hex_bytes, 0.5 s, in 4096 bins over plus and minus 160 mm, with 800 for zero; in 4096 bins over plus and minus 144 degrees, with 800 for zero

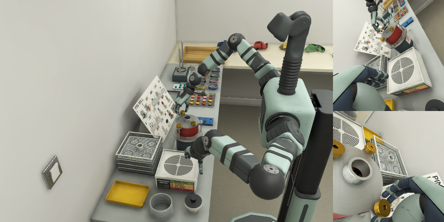R 44 907 1362, 1 100 0, -89 1 -46, 35, tips 13 16 104, 20 63 105, 5 63 105, -8 34 55. L 78 824 850, 0 100 0, 31 0 -95, 81, tips 13 11 103, 18 -89 104, 3 -90 105, -11 -90 102. Base. Camera 1118, -3 55 84, 100 5 0

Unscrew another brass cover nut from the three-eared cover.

7FA7DE800805802B1C8FF8008008008008008008008008008008008007FF7FF800800800800000800800800800800800800800800800800800800800800
